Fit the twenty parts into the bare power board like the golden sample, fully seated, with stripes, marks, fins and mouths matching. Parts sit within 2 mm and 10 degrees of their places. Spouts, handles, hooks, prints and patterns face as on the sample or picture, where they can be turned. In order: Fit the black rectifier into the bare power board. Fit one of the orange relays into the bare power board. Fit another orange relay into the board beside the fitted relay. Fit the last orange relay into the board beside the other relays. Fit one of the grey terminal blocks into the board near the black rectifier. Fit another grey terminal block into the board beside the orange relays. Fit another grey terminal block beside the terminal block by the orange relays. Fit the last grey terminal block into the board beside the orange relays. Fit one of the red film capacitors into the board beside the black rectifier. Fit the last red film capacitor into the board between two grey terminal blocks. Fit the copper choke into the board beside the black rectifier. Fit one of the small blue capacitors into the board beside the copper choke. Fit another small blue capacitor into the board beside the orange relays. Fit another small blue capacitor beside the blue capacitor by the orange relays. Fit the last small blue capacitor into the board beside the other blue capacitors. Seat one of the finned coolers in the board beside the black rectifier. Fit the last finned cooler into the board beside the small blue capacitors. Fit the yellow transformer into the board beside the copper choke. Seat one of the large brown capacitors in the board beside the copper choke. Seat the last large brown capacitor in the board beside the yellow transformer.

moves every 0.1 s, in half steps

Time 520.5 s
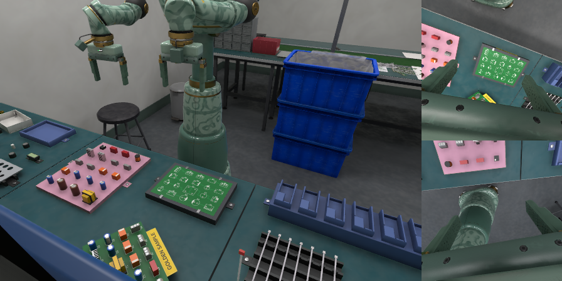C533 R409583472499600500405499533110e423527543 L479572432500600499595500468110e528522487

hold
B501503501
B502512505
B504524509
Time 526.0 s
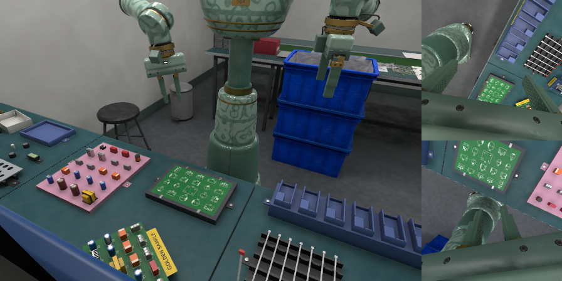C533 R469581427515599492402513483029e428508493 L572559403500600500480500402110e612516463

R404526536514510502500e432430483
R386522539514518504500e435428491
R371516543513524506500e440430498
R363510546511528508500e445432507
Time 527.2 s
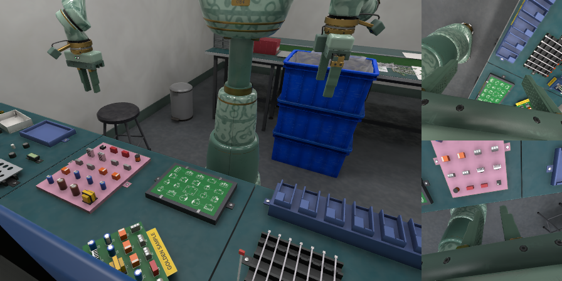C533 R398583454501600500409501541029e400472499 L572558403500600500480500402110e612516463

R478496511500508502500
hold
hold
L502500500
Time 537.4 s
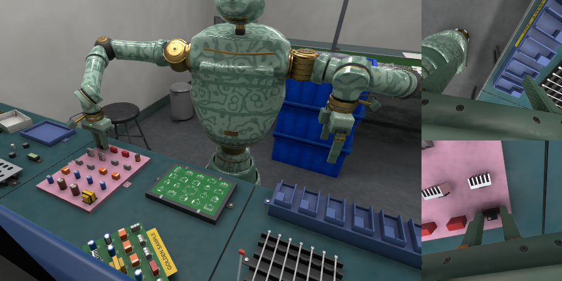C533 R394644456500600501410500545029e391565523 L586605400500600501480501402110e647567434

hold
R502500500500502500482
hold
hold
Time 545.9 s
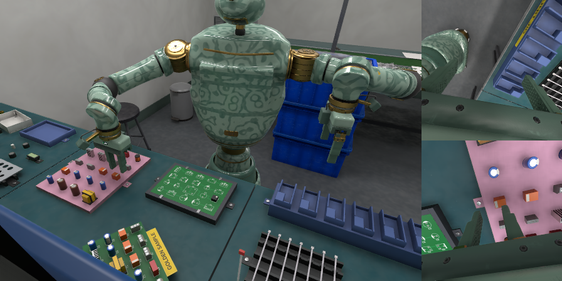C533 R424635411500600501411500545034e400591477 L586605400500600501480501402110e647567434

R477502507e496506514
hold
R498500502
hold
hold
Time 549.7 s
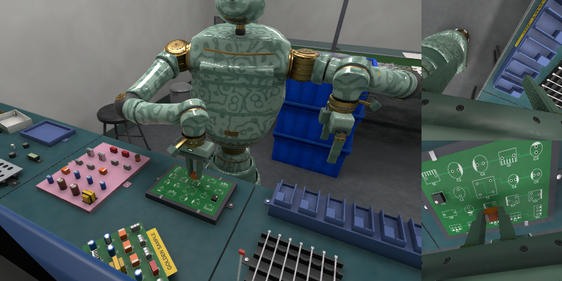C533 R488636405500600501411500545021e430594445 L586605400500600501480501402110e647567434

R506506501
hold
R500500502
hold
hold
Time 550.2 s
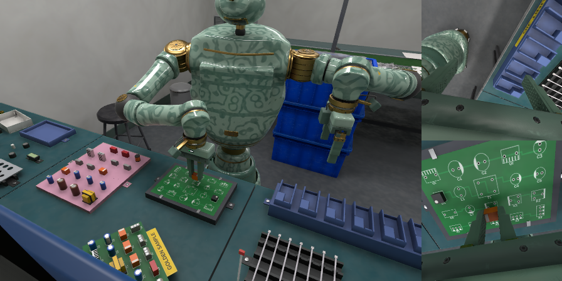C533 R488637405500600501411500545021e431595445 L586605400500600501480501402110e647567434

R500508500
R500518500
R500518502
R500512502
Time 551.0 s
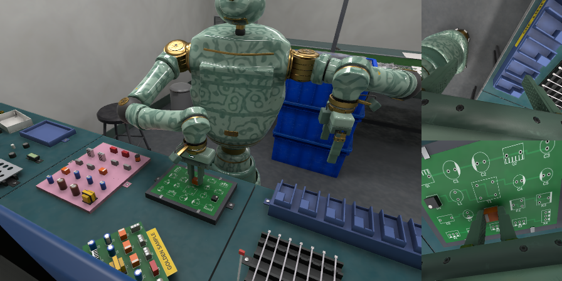C533 R488642405500600500411500545021e432598447 L586605400500600500480500402110e647567434

hold
R500504502502500500510
R500504502502500500507
R500498500
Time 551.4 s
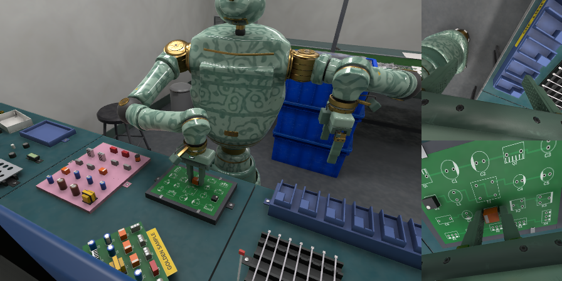C533 R488642405500600502411499545028e432599446 L586605400500600501480501402110e647567434

R500484500
R498472502
R492462503
R483456504e484474500
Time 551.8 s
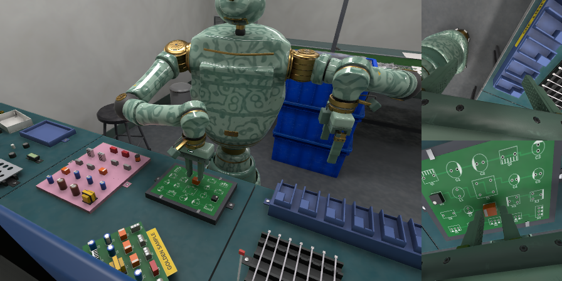C533 R488637405500600501411499545028e430594445 L586605400500600501480501402110e647567434

R461468507
R438482510
R414492513
R399496517500500500506e434502556
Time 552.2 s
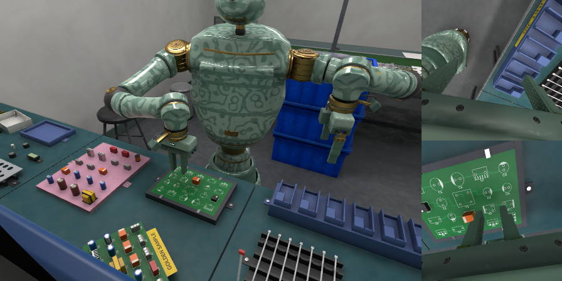C533 R472632407500600501411500545028e421591451 L586605400500600501480501402110e647567434

R395498518e435506562
R393500518e441500563
R393500516e447498564
R395500516
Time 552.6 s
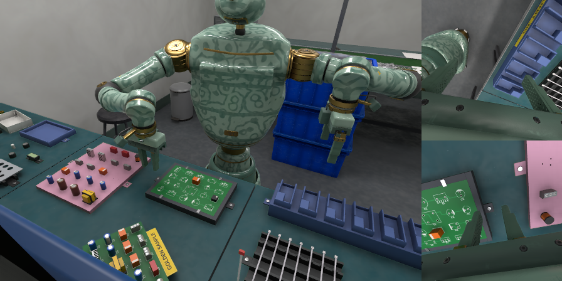C533 R448632411501600501411500545034e407592465 L586605400500600501480501402110e647567434

R395502518
R393504518
R393506518
R395508518e477502553
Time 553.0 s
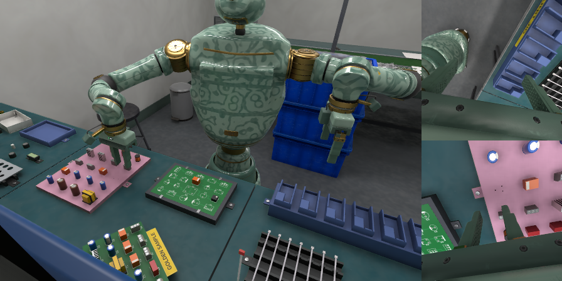C533 R425633415501600501411500545034e399590479 L586605400500600501480501402110e647567434

R403508515
R416508513
R440504510
R465502507
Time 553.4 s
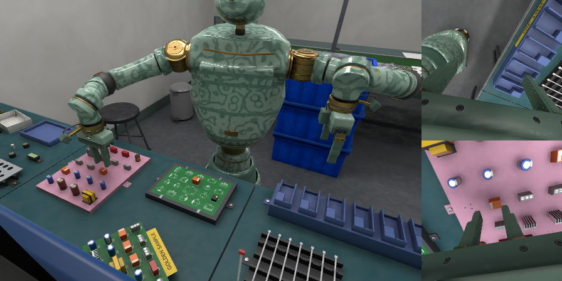C533 R409634418500600501411500545034e396590487 L586605400500600501480501402110e647567434

R483502504
hold
hold
hold
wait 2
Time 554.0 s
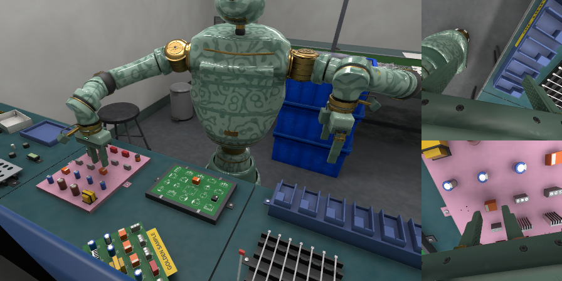C533 R408635418500600501411500545034e396590488 L586605400500600501480501402110e647567434

R504498501
hold
hold
hold
R498516500498500500500
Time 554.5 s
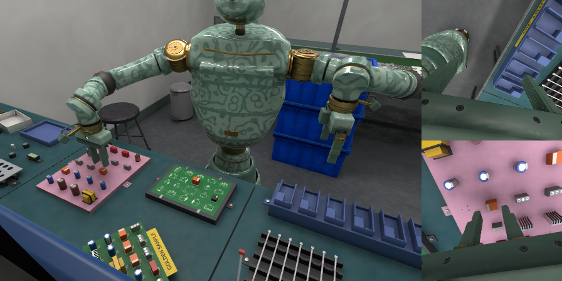C533 R408635418500600501411500545034e396590488 L586605400500600501480501402110e647567434

R498534500
R500538502
R502532502
R502520500
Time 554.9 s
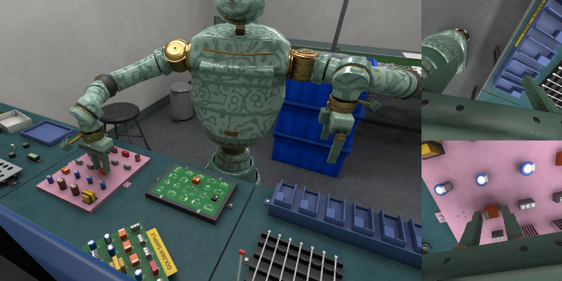C533 R408641418500600500411500545034e396593489 L586605400500600501480501402110e647567434

R500510500
hold
hold
R500498502500500500482
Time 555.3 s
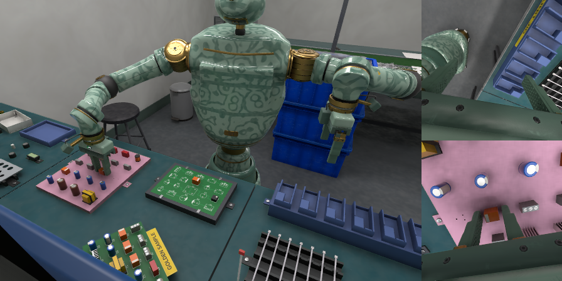C533 R408644418500600500411500545034e397594489 L586605400500600501480501402110e647567434

hold
hold
hold
R500496500
R500484500500500500494
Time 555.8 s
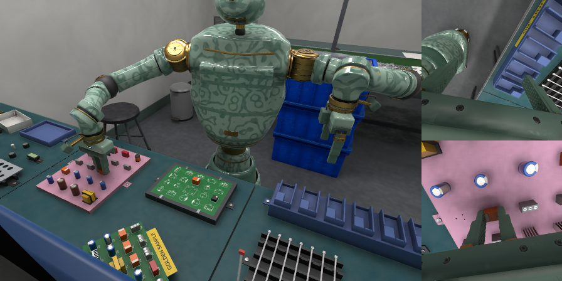C533 R408643418500600500410500545021e397594489 L586605400500600501480501402110e647567434

R502470500
R512456500
R525446497
R547448496
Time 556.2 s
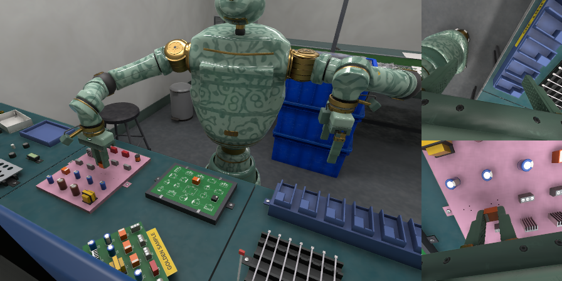C533 R410634418500600500411500545021e396590487 L586605400500600501480501402110e647567434

R570460493
R584478489
R592492488e520508454
R598498489e527512449
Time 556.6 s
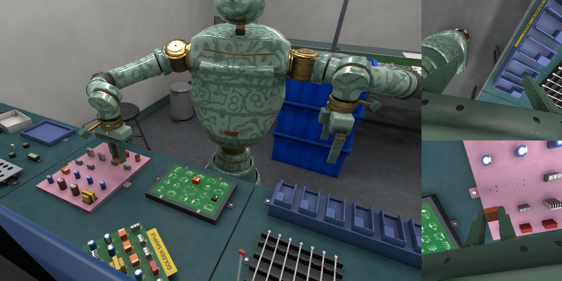C533 R428629415500600500411500545021e398589479 L586605400500600501480501402110e647567434

R596500489e529508447
R596500489e531506446
R598502489e538506442
R596506489e544508443
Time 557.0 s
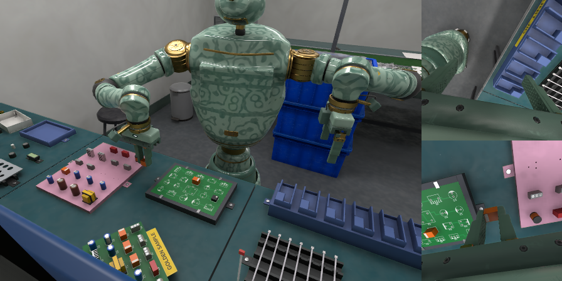C533 R449630413500600501411500545021e406590467 L586605400500600501480501402110e647567434

R596512489e548510446
R596518489e553514447
R590518490e555516451
R576520492e547518462
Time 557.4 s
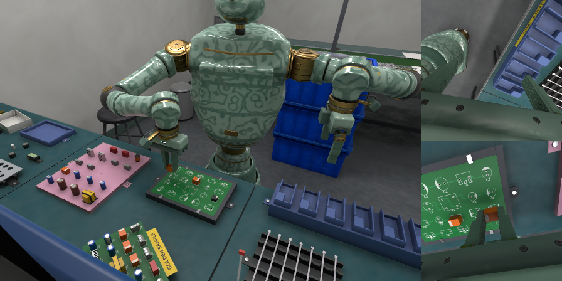C533 R468633410500600501411500545021e417593455 L586605400500600501480501402110e647567434

R555518495e538516475
R531514498
R514510500
hold
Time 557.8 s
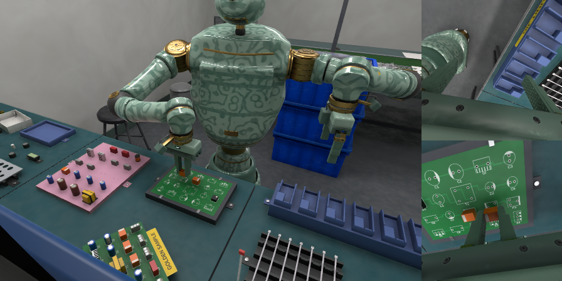C533 R478637409500600501411500545021e423596451 L586605400500600501480501402110e647567434

hold
hold
hold
R498508502
R498518502
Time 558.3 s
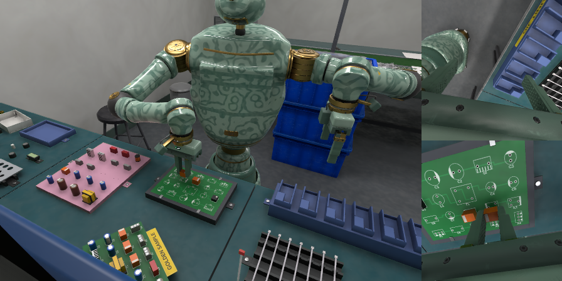C533 R478638409500600500411500545021e423596452 L586605400500600501480501402110e647567434

R500518502
R500512500
R500510500
R500512500
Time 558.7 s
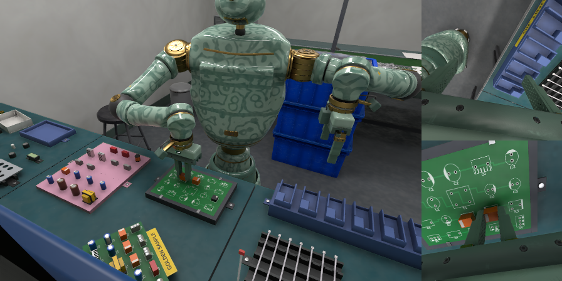C533 R478641409500600501411500545021e423599453 L586605400500600501480501402110e647567434

hold
R500502502
hold
hold
R500502502502500500510
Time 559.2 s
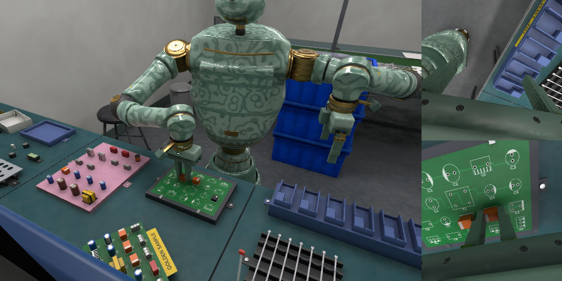C533 R478642409500600501411500545024e423599453 L586605400500600501480501402110e647567434

R500502502502500500507
hold
hold
R500492502
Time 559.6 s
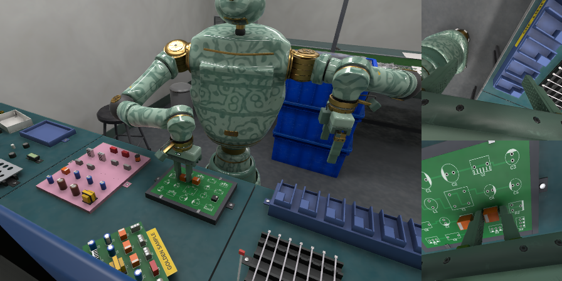C533 R478642409500600501411499545028e423599453 L586605400500600501480501402110e647567434

R500480500
R498466500
R492458503500504500500e491472495
R477460503500510500500e481474504
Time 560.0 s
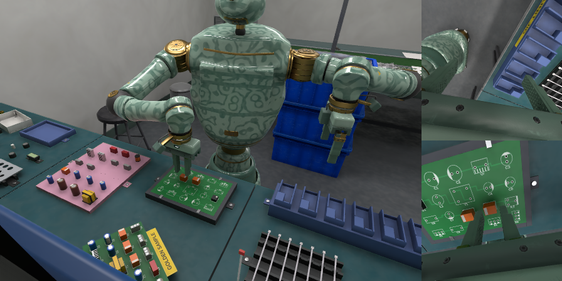C533 R477636409500600501411500546028e422594451 L586605400500600501480501402110e647567434

R459474505500518500500e470478514
R441488506500526500500e460484529
R425494506500534500500e452488540
R416498507500536500500e452490546
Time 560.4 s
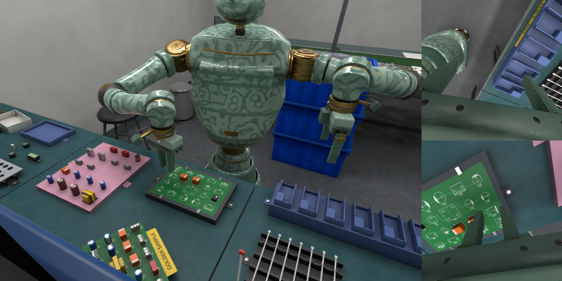C533 R463632410500600501424500565028e413591457 L586605400500600501480501402110e647567434

R414500509500536500500e455490549
R414498509500538500500e459490549
R414498509500538500500
R416500509500538500500
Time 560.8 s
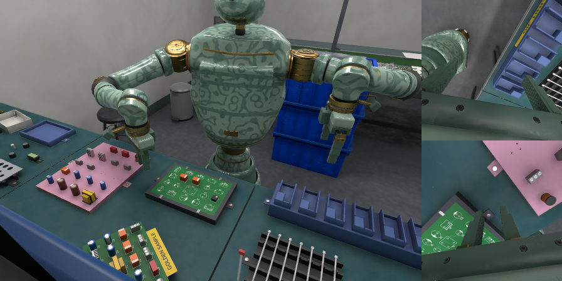C533 R444632412501600501445500584028e404588469 L586605400500600501480501402110e647567434

R416500507500538502500
R416498507500538502500
R414498509500536500500
R414500509500536500500
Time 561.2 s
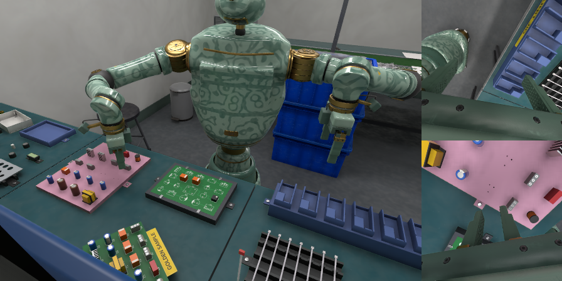C533 R425632414501600500471500596028e398585478 L586605400500600501480501402110e647567434

R414500507500538500500
R414498507500538500500
R416498509500536502500
R416502509500536502500
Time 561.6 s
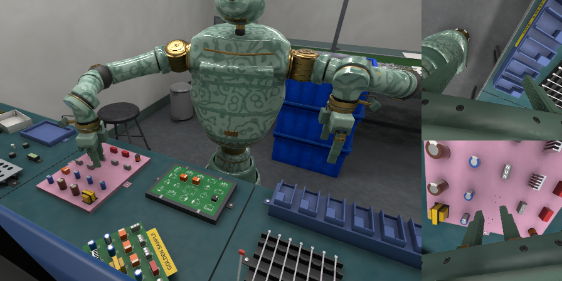C533 R406632416500600500500500600028e394582486 L586605400500600501480501402110e647567434

R416504507500538500500
R414506507500538500500
R414506507500538502500
R420506508500536502500
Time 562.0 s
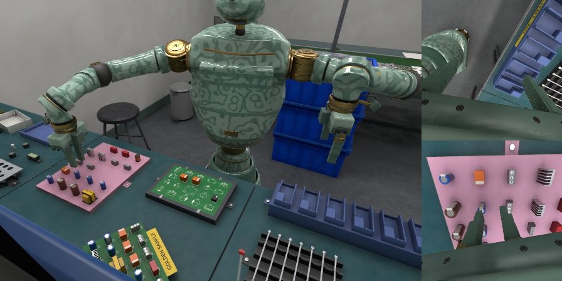C533 R389633417501600500525500597028e393581489 L586605400500600501480501402110e647567434

R426506508500532502500
R443506507500526500500
R463504503500516500500
R480502501500508502500
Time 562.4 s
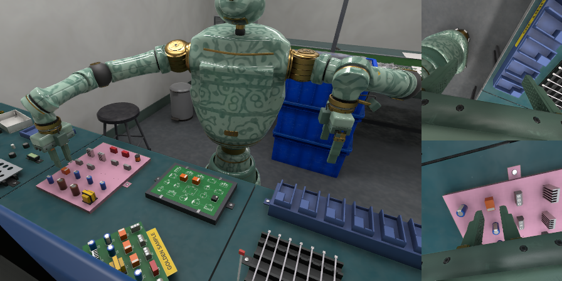C533 R376635419501600500544499590028e393581488 L586605400500600501480501402110e647567434

hold
hold
hold
hold
R500516500
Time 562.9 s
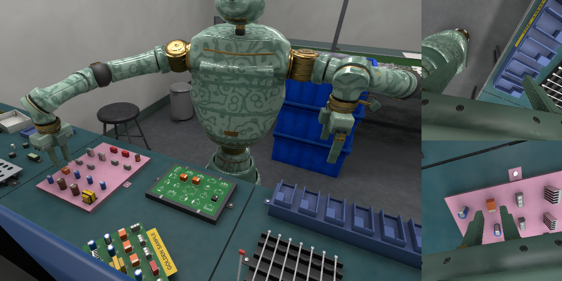C533 R376635419500600500545500589028e393581488 L586605400500600501480501402110e647567434

R500532500
R500536500498500500500
R500532500
R500520500
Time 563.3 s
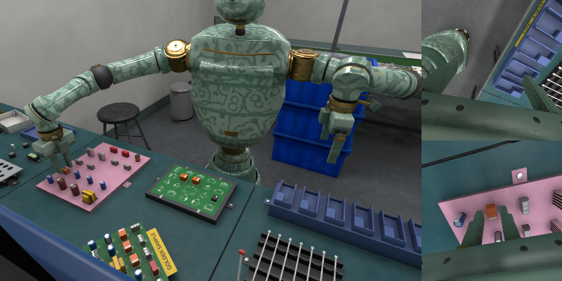C533 R375641418500600500545500589028e394584488 L586605400500600501480501402110e647567434

R502510502500500500482
hold
hold
R500498500
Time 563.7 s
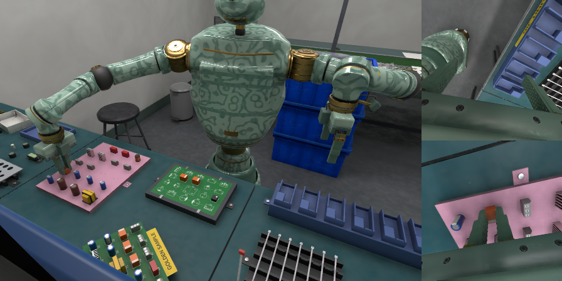C533 R376643419500600500545500589015e394584488 L586605400500600501480501402110e647567434

R500496500
R500486500500500500495
R502470500500498502504
R508454501500492502500
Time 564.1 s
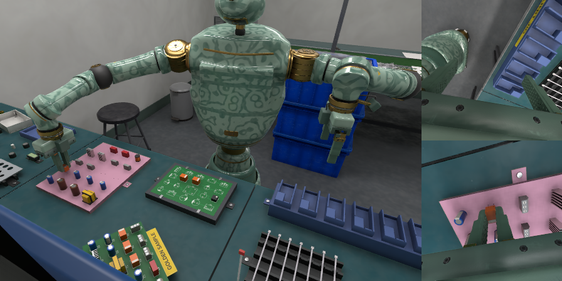C533 R376639418499600499543501590015e394583488 L586605400500600501480501402110e647567434

R520446501500482500500
R538448499500464498500
R557460499500446500500
R569478497500432500500
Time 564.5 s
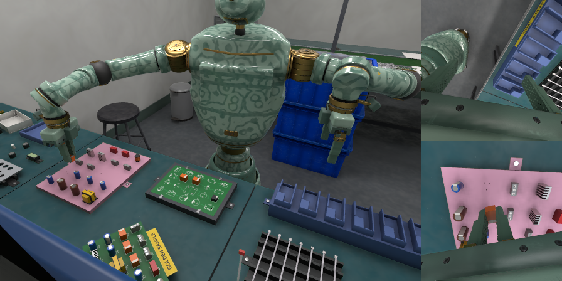C533 R386629418499600499512501599015e393580490 L586605400500600501480501402110e647567434

R577494496502426500500e505514495
R581500497502424498500
R581500499500422498500
R579500498500422500500
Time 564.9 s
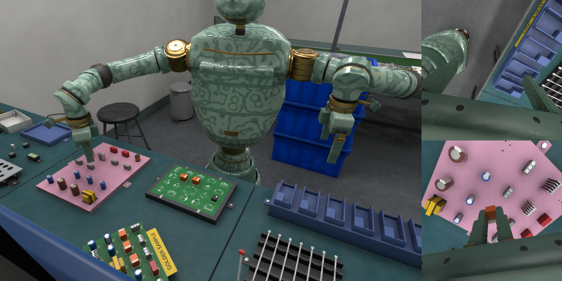C533 R403629417500600499455501589015e394582488 L586605400500600501480501402110e647567434

R579500496500424500500
R579500496500424498500
R581498497500424498500
R579498498500424500500
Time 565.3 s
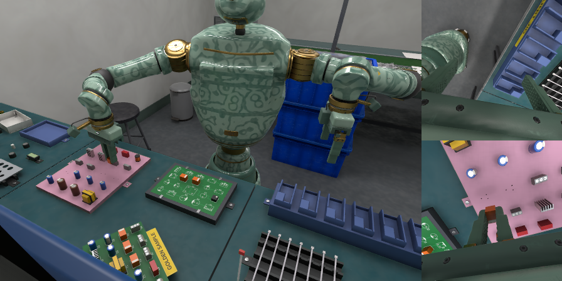C533 R419629416501600500417501555015e396585483 L586605400500600501480501402110e647567434

R579498498500424500500
R579500496502424500500e523524461
R581500497502422500500e528526457
R579500496500424500500e530524460
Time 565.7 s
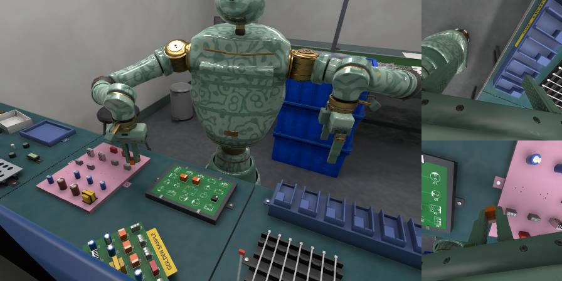C533 R438629415500600501400500492015e401590475 L586605400500600501480501402110e647567434

R579502498500424500500e532522460
R579508498500424500500e536526458
R579512496500424500500e540530459
R579518496500426500500e545534462
